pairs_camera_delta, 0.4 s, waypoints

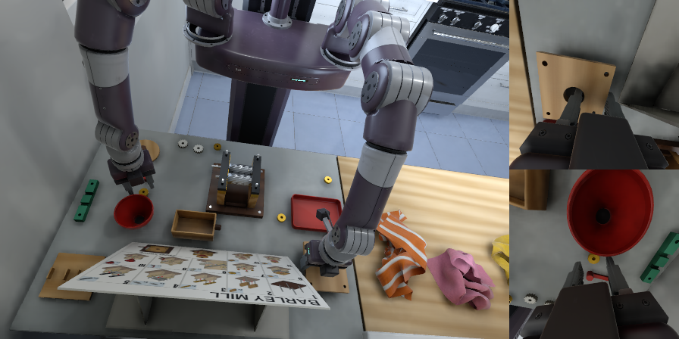R -319 46 717, -16 54 83, -88 30 -37, 44. L 156 253 680, -15 55 82, -99 -13 -10, 43. Base. Camera 716, 15 -55 -83

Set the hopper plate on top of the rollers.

R: position x=+0 y=+0 z=+0 | L: position x=-58 y=-151 z=-24 rotation rx=+0.3 ry=+0.1 rz=+0.0 grip=-40 | base forward=+0 left=+0 turn_left=+0.0
